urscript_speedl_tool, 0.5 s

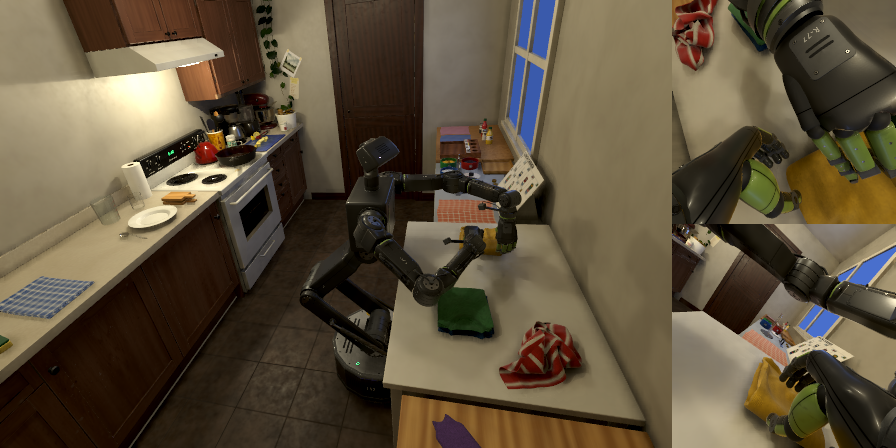R 483 904 1326, 15 85 50, 27 -52 81, 46, tips 15 16 124, 21 78 126, 4 76 125, -12 76 122, -28 90 109. L 601 906 1293, 10 85 52, 18 -53 83, 45, tips 15 -15 125, 21 -75 126, 4 -76 125, -13 -76 122, -27 -78 109. Base. Camera 1795, -6 49 87, 99 11 0

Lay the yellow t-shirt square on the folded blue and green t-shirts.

speedl(in_tool([0.000, -0.025, 0.001, -0.09, 0.01, 0.01]), a=5) # right
rq_move(167) # right
set_thumb([0.000, 0.005, 0.000]) # right
set_index([0.000, -0.009, 0.000]) # right
set_middle([0.000, -0.003, 0.000]) # right
set_ring([0.000, 0.000, 0.000]) # right
set_little([0.000, -0.023, 0.000]) # right
speedl(in_tool([0.002, -0.026, -0.002, -0.09, 0.01, 0.00]), a=5) # left
rq_move(161) # left
set_thumb([0.000, -0.008, 0.000]) # left
set_index([0.000, 0.000, -0.002]) # left
set_middle([-0.002, 0.000, 0.000]) # left
set_ring([0.000, 0.000, 0.000]) # left
set_little([0.000, 0.000, 0.000]) # left
set_base([0.000, 0.000, 0.000])
